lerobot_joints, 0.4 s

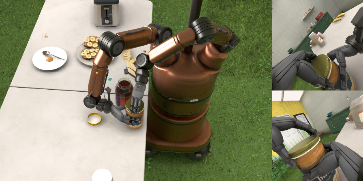R joints 37 51 -12 93 -117 -87 107, 411 -269 93, -29 94 -18, 95 30 -1, 81, tips 11 -12 102, 17 87 104, 3 85 106, -11 86 103. L joints -47 60 16 95 82 -56 -58, 410 -272 142, 23 -8 -97, -97 10 -24, 81, tips 15 10 103, 17 -87 104, 3 -86 106, -11 -83 103. Torso joints 22. Camera 1420 -239 1399, -66 -2 -75, -6 100 3
{"right_j1.pos": 36.9, "right_j2.pos": 51.4, "right_j3.pos": -12.2, "right_j4.pos": 92.6, "right_j5.pos": -117.2, "right_j6.pos": -87.0, "right_j7.pos": 106.7, "right_grip.pos": 100, "right_thumb_x.pos": 11.1, "right_thumb_y.pos": -11.6, "right_thumb_z.pos": 102.4, "right_index_x.pos": 16.6, "right_index_y.pos": 86.8, "right_index_z.pos": 104.5, "right_middle_x.pos": 2.8, "right_middle_y.pos": 85.1, "right_middle_z.pos": 106.3, "right_ring_x.pos": -10.7, "right_ring_y.pos": 86.1, "right_ring_z.pos": 103.1, "left_j1.pos": -47.1, "left_j2.pos": 60.0, "left_j3.pos": 16.5, "left_j4.pos": 95.0, "left_j5.pos": 81.8, "left_j6.pos": -56.1, "left_j7.pos": -58.4, "left_grip.pos": 100, "left_thumb_x.pos": 14.5, "left_thumb_y.pos": 9.6, "left_thumb_z.pos": 103.2, "left_index_x.pos": 17.2, "left_index_y.pos": -86.9, "left_index_z.pos": 104.3, "left_middle_x.pos": 3.1, "left_middle_y.pos": -85.8, "left_middle_z.pos": 106.0, "left_ring_x.pos": -10.5, "left_ring_y.pos": -82.9, "left_ring_z.pos": 102.8, "t1.pos": 21.9}

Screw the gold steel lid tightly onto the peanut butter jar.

{"right_j1.pos": 36.7, "right_j2.pos": 51.3, "right_j3.pos": -12.3, "right_j4.pos": 92.5, "right_j5.pos": -117.5, "right_j6.pos": -87.2, "right_j7.pos": 107.0, "right_grip.pos": 87, "right_thumb_x.pos": 13.1, "right_thumb_y.pos": 24.2, "right_thumb_z.pos": 103.2, "right_index_x.pos": 16.6, "right_index_y.pos": 58.3, "right_index_z.pos": 107.6, "right_middle_x.pos": 4.1, "right_middle_y.pos": 60.8, "right_middle_z.pos": 104.1, "right_ring_x.pos": -10.6, "right_ring_y.pos": 75.6, "right_ring_z.pos": 105.1, "left_j1.pos": -35.2, "left_j2.pos": 53.6, "left_j3.pos": 17.2, "left_j4.pos": 104.4, "left_j5.pos": 55.0, "left_j6.pos": -26.9, "left_j7.pos": -66.0, "left_grip.pos": 85, "left_thumb_x.pos": 9.0, "left_thumb_y.pos": -21.3, "left_thumb_z.pos": 105.2, "left_index_x.pos": 16.7, "left_index_y.pos": -67.6, "left_index_z.pos": 107.0, "left_middle_x.pos": 4.1, "left_middle_y.pos": -72.3, "left_middle_z.pos": 106.0, "left_ring_x.pos": -9.4, "left_ring_y.pos": -78.6, "left_ring_z.pos": 103.4, "t1.pos": 21.9}
